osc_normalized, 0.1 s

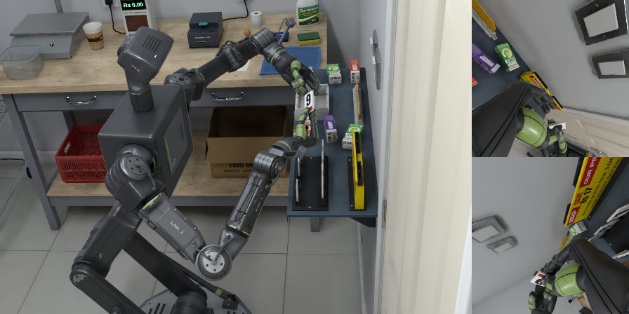R 477 101 235, 4 84 54, 62 40 -68, 0, tips 15 38 124, 24 51 126, 6 54 126, -10 43 56, -22 42 50. L 464 188 272, 40 -91 -8, -66 -35 67, 31, tips 15 -24 124, 24 -70 125, 6 -70 125, -10 -40 66, -21 -39 60. Base. Camera 707 -1403 1188, -24 78 -58, 97 22 -10

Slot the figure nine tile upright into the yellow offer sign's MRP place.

[0.000, 0.000, 0.000, 0.000, 0.000, 0.000, 1.00, 0.000, 0.000, 0.000, 0.000, 0.000, 0.000, 0.000, 0.000, 0.000, 0.000, 0.000, 0.000, 0.000, 0.000, 0.000, 0.005, -0.042, -0.010, 0.036, -0.019, 0.013, 0.44, 0.004, -0.025, 0.000, 0.000, 0.026, 0.001, 0.000, 0.023, 0.001, 0.000, 0.000, 0.000, 0.000, 0.000, 0.000, 0.000, 0.000, 0.000]
